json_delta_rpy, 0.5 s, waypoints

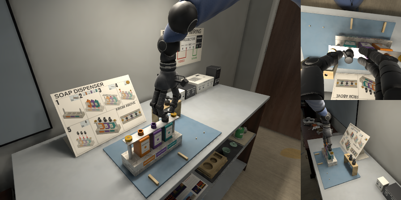R 616 189 1020, 0 0 -100, -18 98 0, 40, tips 0 -32 177, 15 30 178, -15 30 178. Base. Camera 165 552 1341, 77 -48 -42, -54 -84 -3

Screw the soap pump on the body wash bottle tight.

{"arm": {"position": {"x": 16.6, "y": -6.7, "z": 0.6}, "rotation": {"roll": 0.0, "pitch": 0.3, "yaw": 0.0}, "grip": 0.17, "thumb": {"thumb_x": 0.0, "thumb_y": 4.4, "thumb_z": -0.8}, "index": {"index_x": 0.0, "index_y": -4.0, "index_z": -0.7}, "middle": {"middle_x": 0.0, "middle_y": -3.4, "middle_z": -0.2}}, "base": {"forward": -0.1, "left": 0.2, "turn_left": 0.0}}
